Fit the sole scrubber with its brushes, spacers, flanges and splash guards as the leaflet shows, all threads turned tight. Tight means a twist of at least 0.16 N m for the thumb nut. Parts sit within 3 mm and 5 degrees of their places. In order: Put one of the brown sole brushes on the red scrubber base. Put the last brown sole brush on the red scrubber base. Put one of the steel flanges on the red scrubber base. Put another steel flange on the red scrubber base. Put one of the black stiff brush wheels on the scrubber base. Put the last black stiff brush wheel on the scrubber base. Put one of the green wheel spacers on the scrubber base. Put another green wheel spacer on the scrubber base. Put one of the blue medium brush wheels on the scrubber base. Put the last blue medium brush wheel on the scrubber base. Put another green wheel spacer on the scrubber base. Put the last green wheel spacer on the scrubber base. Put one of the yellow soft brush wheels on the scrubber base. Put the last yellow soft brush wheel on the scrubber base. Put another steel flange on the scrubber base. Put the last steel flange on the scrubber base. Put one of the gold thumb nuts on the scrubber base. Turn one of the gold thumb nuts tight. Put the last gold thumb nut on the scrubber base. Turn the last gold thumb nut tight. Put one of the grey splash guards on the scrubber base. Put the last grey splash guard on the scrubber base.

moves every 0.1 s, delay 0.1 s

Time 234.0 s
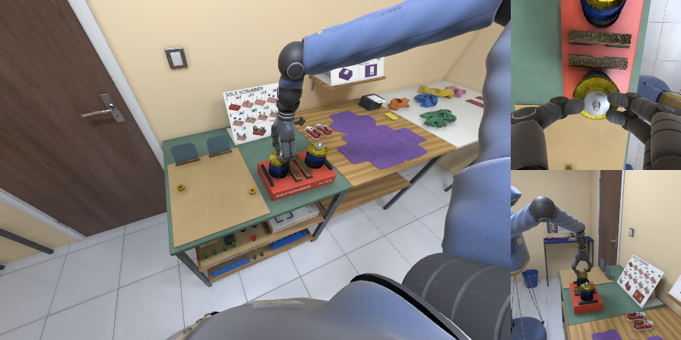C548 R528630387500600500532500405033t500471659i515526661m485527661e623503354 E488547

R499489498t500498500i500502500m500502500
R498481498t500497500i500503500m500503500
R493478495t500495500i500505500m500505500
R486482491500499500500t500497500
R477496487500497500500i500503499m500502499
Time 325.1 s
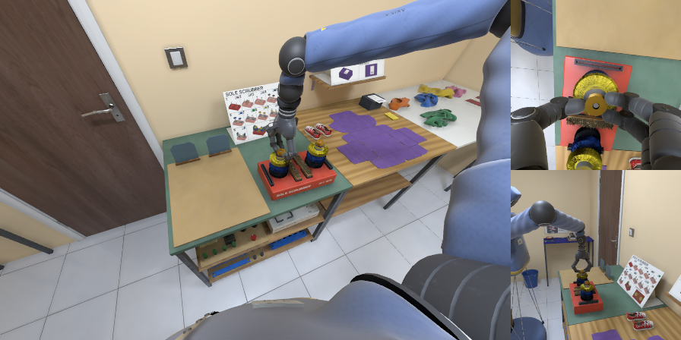C548 R528628387500600500455500589029t500471659i515523660m485522660e626507355 E488547

R499498499500454500500t500499500
R499498499500451500500t500502500i500502500m500503500e499494498
R499499499500451500500
R498498499501451500500e498494498
R499499499501451499500
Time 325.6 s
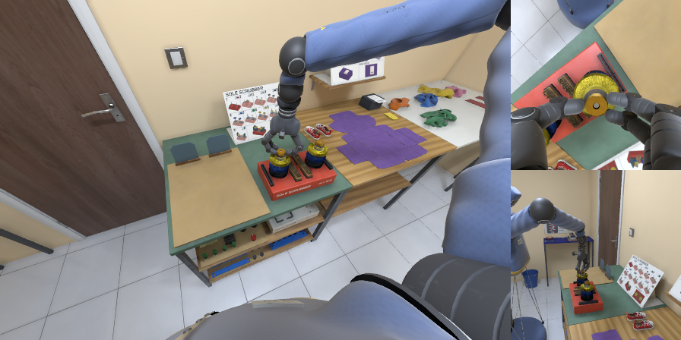C548 R528628388500600500403500526033t500471659i515526660m485526660e625504354 E488547

R499498499501451499500e497494499
R498498499500451500500
R499499498500452500500e499495498
R499499498500452500500
R499498499500451500500e497494498
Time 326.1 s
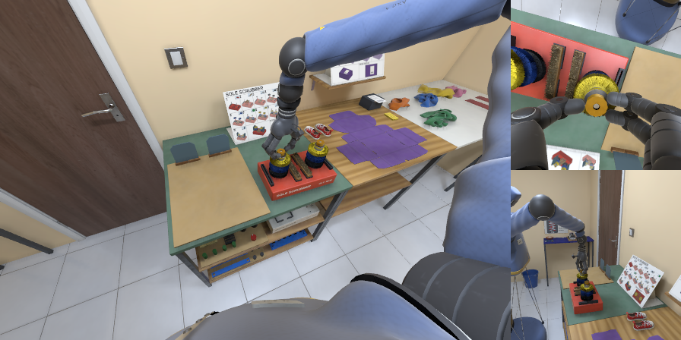C548 R528628387500600500419500441032t500471659i515526660m485526660e623501353 E488547

R499498499500451500500
R499499498501451500500e497493498
R499499498501451500500
R499498499501451499500
R499498499501451499500e496494499
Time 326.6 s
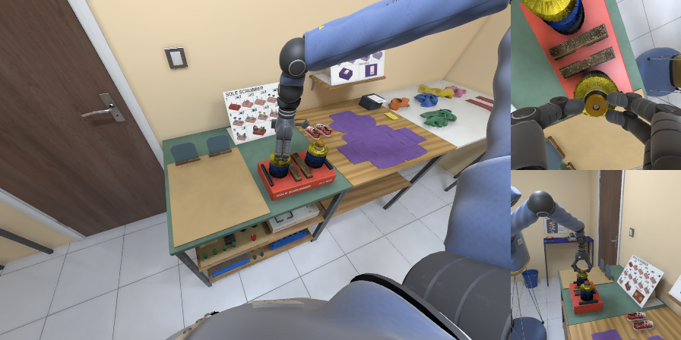C548 R528628387500600500505500400032t500471659i515526660m485526660e621496352 E488547

R499498499500451500500
R499499498500451500500e497493498
R499499498500452500500
R499498498501451500500e496493498
R499498499501451500500
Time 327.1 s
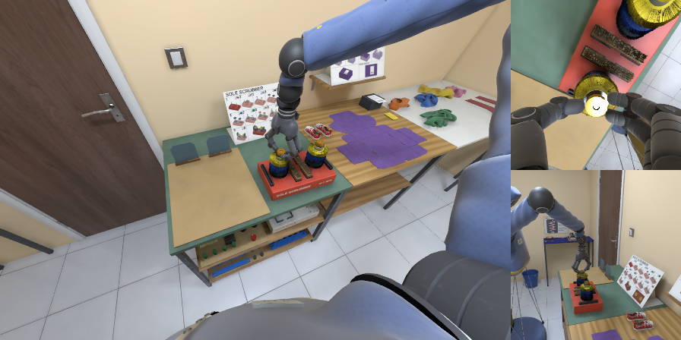C548 R528628387500600500575500434032t500471659i515526660m485526660e619492351 E488547

R499498499500451500500e496493498
R500499498500452499500
R500499498500451500500e495493498
R499499499500451500500
R500498499501451500500
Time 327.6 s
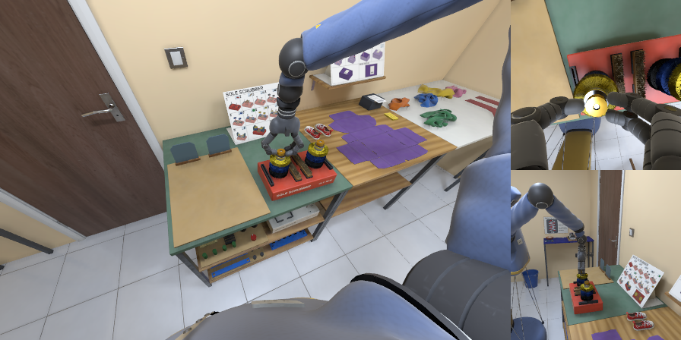C548 R528628387500600499598500518032t500471659i515526660m485526660e616487350 E488547

R499498499501451500500e495493497
R500499499500451500500
R500498499500455500500
R500498499500463500500e508512504
R500499499501474500500e513521507
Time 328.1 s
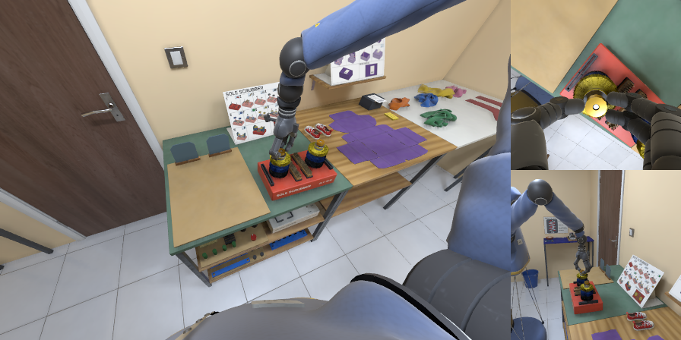C548 R528627387500600500551500586033t500471659i515526660m485526660e613483348 E488547

R500500499500488500500
hold
hold
Rt500501500
hold
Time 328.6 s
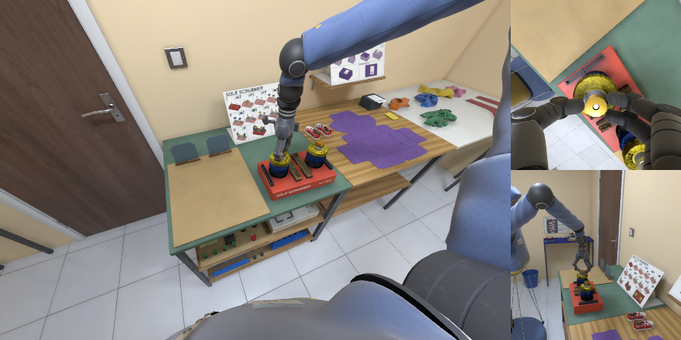C548 R528628387500600499536501593033t500471659i515526660m485526660e616488350 E488547

Rt500506500i500495500m500495500e503506502
R499499499500502500500e506511503
R499499499501503500500t500500499i500495500m500495500e508513503
R499498500501504500500i500495500m500495500e508514503
R500498500500505500500t500501499i500498499m500499499e507514504
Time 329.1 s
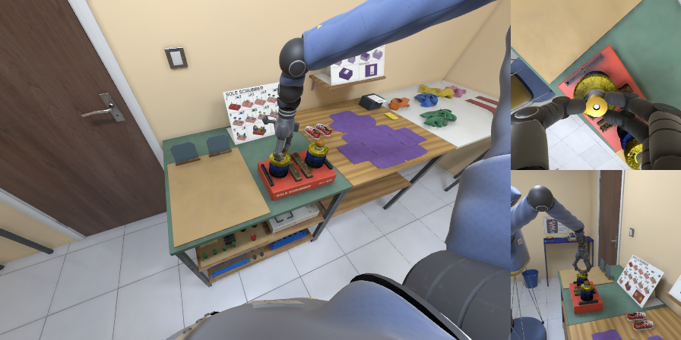C548 R528628387500600500538500592026t500474659i515522661m485522661e618490351 E488547

R499499499500506500500t500506498i500497498m500497498e507515504
R499499498500510500500t500510496i500495497m500495497e509519505
R499498499500519500500t500511495i500494496m500494497
R500498499500530500500t500511495i500492496m500493497
R499498499500540500500
